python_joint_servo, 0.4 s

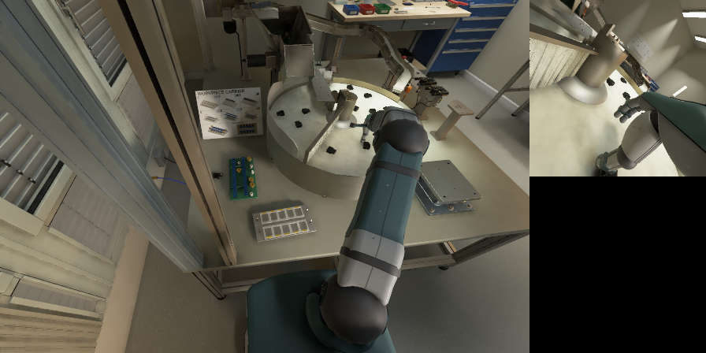R joints 29 58 66 7 0, 749 -361 261, 18 -10 -98, 86 -47 21, 70, tips 15 5 124, 24 89 125, 7 89 125. Torso joints 724. Base. Camera 15 166 919, 62 -5 -79, -8 -100 0
arm.servo_j([0.503, 1.009, 1.149, 0.128, 0.003])
arm.gripper.move(0.070)
arm.move_thumb(0.015, 0.005, 0.124)
arm.move_index(0.024, 0.089, 0.125)
arm.move_middle(0.007, 0.089, 0.125)
torso.move(0.724)
base.move(0.000, 0.000, 0.000)

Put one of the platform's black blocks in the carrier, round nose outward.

arm.servo_j([0.508, 0.953, 1.165, 0.248, -0.080])
arm.gripper.move(0.069)
arm.move_middle(0.007, 0.089, 0.126)
